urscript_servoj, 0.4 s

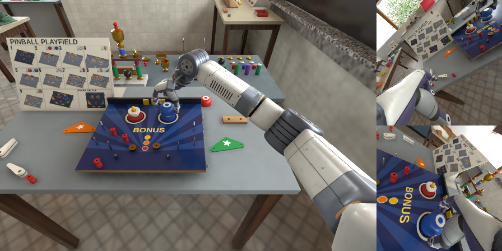R joints 68 21 -55 70 65 -69 -9, 689 -61 895, 1 0 -100, 68 74 1, 68, tips 15 5 124, 24 88 125, 6 88 125, -10 41 63, -22 39 57. L joints -26 67 59 128 82 -91 13, 377 442 1006, 0 0 -100, -99 10 0, 72, tips 15 13 123, 15 -106 124, 6 -43 75, -10 -40 66, -22 -39 59. Torso joints 619. Base. Head -13 44. Camera 130 -18 1334, 70 -16 -70, -22 -98 0
servoj([1.1892, 0.3581, -0.9611, 1.2241, 1.1424, -1.2086, -0.1561]) # right
rq_move(76) # right
set_thumb([0.015, 0.005, 0.124]) # right
set_index([0.024, 0.088, 0.125]) # right
set_middle([0.006, 0.088, 0.125]) # right
set_ring([-0.010, 0.041, 0.063]) # right
set_little([-0.022, 0.039, 0.057]) # right
servoj([-0.4526, 1.1744, 1.0253, 2.2266, 1.4265, -1.5809, 0.2257]) # left
rq_move(63) # left
set_thumb([0.015, 0.013, 0.123]) # left
set_index([0.015, -0.106, 0.124]) # left
set_middle([0.006, -0.043, 0.075]) # left
set_ring([-0.010, -0.040, 0.066]) # left
set_little([-0.022, -0.039, 0.059]) # left
set_torso([0.619])
set_base([0.000, 0.000, 0.0000])
set_head([-0.2210, 0.7687])

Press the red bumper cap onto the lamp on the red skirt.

servoj([1.2591, 0.3600, -0.9329, 1.2170, 1.1700, -1.2824, -0.1476]) # right
rq_move(75) # right
set_index([0.024, 0.089, 0.125]) # right
set_middle([0.006, 0.089, 0.125]) # right
set_ring([-0.010, 0.041, 0.065]) # right
set_little([-0.021, 0.039, 0.059]) # right
rq_move(65) # left
set_little([-0.021, -0.039, 0.060]) # left
set_base([0.000, 0.000, -0.0001])
